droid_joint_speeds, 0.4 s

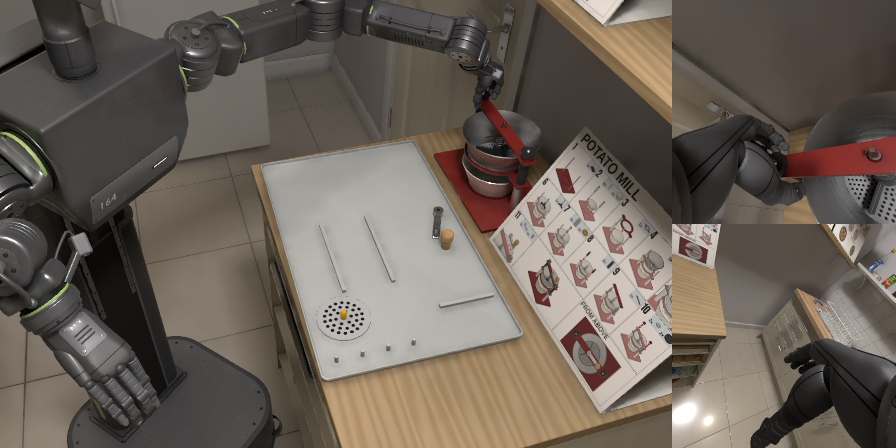R joints 153 86 -131 137 80 -79 51, 401 -297 319, 0 0 -100, 100 0 0, 81, tips 13 -10 103, 18 89 104, 3 90 105, -11 90 102, -24 88 86. L joints 66 80 -67 70 51 -75 74, 457 686 182, -1 0 -100, -19 -98 0, 44, tips 12 -13 105, 17 -67 105, 3 -71 106, -11 -68 102, -23 -68 92. Torso joints 776. Base. Camera 847 -522 1012, -38 60 -70, 84 54 0

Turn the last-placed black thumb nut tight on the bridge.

[0.01, 0.01, 0.01, 0.02, 0.00, -0.02, 0.01, 0.00, 0.000, 0.000, 0.000, 0.000, 0.000, 0.000, 0.000, 0.000, 0.000, 0.000, 0.000, 0.000, 0.000, 0.000, 0.000, -0.05, 0.06, 0.05, -0.24, 0.08, 0.18, -0.24, 0.49, 0.000, 0.000, 0.000, 0.000, 0.000, 0.000, 0.000, 0.000, 0.000, 0.000, 0.000, 0.000, 0.000, 0.000, 0.000, 0.000, 0.000, 0.000, -0.002]
